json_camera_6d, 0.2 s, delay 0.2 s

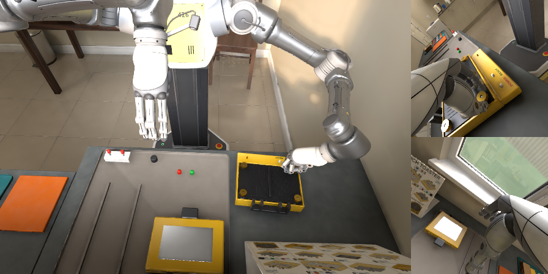R -94 -51 553, 0 64 77, -4 77 -64, 104, tips 9 -10 133, 25 112 135, 7 113 135, -11 113 131. L 327 120 900, 0 64 76, 98 17 -14, 17, tips 16 -33 134, 26 -68 135, 6 -65 135, -10 -45 64. Base. Camera 836, 0 -64 -77
{"right": {"position": [-0.094, -0.051, 0.553], "rotation": [0.999, 0.032, -0.027, -0.042, 0.770, -0.636], "gripper": 0.104, "thumb": [0.009, -0.010, 0.133], "index": [0.025, 0.112, 0.135], "middle": [0.007, 0.113, 0.135], "ring": [-0.011, 0.113, 0.131]}, "left": {"position": [0.327, 0.120, 0.900], "rotation": [0.219, -0.746, 0.629, 0.976, 0.166, -0.142], "gripper": 0.017, "thumb": [0.016, -0.033, 0.134], "index": [0.026, -0.068, 0.135], "middle": [0.006, -0.065, 0.135], "ring": [-0.010, -0.045, 0.064]}, "base": [0.000, 0.000, 0.000]}

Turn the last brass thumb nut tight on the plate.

{"right": {"position": [-0.094, -0.051, 0.553], "rotation": [0.999, 0.031, -0.029, -0.042, 0.771, -0.635], "gripper": 0.104, "thumb": [0.009, -0.010, 0.133], "index": [0.025, 0.112, 0.135], "middle": [0.007, 0.113, 0.135], "ring": [-0.011, 0.113, 0.131]}, "left": {"position": [0.326, 0.114, 0.893], "rotation": [0.125, -0.762, 0.635, 0.992, 0.098, -0.078], "gripper": 0.020, "thumb": [0.016, -0.032, 0.134], "index": [0.026, -0.069, 0.135], "middle": [0.006, -0.066, 0.135], "ring": [-0.010, -0.045, 0.064]}, "base": [0.000, 0.000, 0.001]}
